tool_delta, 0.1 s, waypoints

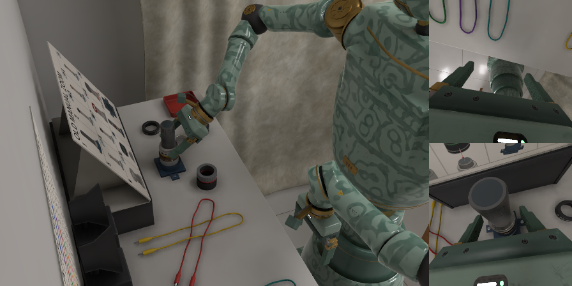R -114 983 1050, -71 64 -27, -36 0 93, 80. L 251 956 693, 0 100 0, -40 0 92, 110. Base. Camera 1874, 1 68 73, 100 -2 0

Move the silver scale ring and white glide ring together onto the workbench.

R500500500500500501446 L500500500 B500500500
